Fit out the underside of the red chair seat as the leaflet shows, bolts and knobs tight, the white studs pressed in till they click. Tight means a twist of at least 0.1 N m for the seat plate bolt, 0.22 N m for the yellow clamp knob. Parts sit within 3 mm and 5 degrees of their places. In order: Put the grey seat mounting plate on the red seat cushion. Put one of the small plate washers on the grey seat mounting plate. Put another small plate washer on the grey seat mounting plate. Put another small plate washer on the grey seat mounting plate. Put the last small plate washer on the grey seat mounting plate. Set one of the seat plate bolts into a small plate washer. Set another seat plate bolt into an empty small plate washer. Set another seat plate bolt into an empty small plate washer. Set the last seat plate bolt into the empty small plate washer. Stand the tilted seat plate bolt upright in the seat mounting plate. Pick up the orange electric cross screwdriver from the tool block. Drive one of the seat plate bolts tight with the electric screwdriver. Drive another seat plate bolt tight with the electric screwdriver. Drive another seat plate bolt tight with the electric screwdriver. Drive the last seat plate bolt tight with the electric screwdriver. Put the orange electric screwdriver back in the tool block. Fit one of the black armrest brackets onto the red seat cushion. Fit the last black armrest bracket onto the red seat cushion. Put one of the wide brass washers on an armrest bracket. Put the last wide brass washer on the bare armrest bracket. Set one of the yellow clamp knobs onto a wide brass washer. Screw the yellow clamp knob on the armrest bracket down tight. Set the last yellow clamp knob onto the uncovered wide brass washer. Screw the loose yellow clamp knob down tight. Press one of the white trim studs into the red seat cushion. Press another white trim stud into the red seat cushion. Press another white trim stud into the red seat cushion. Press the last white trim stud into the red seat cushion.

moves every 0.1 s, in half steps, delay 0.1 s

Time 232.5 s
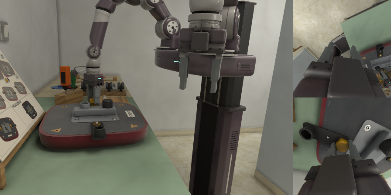C514 R438569500499600500573500432050e463447510 L528524372500600499407500537058e546411411

hold
R501500502500496500500
R501500502500460500500
R501500502500412500500
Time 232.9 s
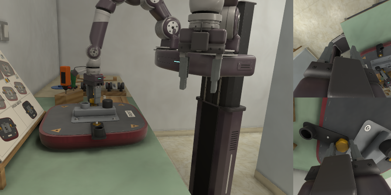C514 R438570500499600500581500441047e463447510 L528524372500600499407500537058e546411411

R501500502500386500500
R501500502500380500500
R501500502500382500500
R501500502500380500500
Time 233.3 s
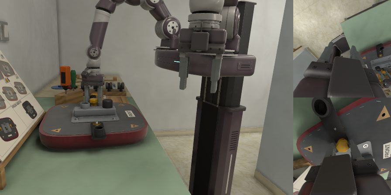C514 R438570500499600500599501513047e463447510 L528524372500600499407500537058e546411411

R502498503500380500500
R502498503500380500500
R501498502500380500500
R501500502500380500500
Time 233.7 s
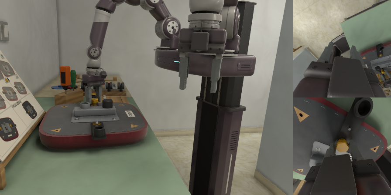C514 R438570500499600500543501590047e463447510 L528524372500600499407500537058e546411411

R501500502500380500500
R501498502502380499500
R501498502502380499500
R501498502500380500500
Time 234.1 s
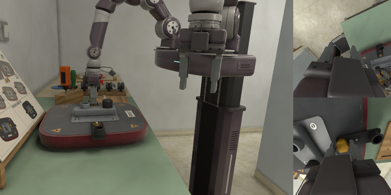C514 R438570500499600500456500590047e463447510 L528524372500600499407500537058e546411411

R501500502500380500500
R502500503500380500500
R502498503500380500500
R501498502500378500500
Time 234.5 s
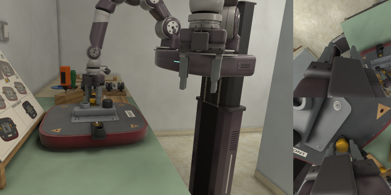C514 R438570500499600500402499521047e463447510 L528524372500600499407500537058e546411411

R501498502500382500500
R501498502501382502500
R501500502501380502500
R501500502500380500500
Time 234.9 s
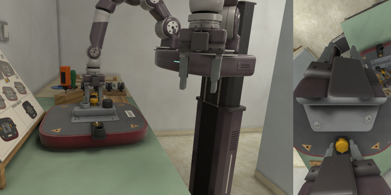C514 R438570500499600500422499437047e463447510 L528524372500600499407500537058e546411411

R501498502500380500500
R501498502500384500493
R501498502500418500500
R501498502500468500500
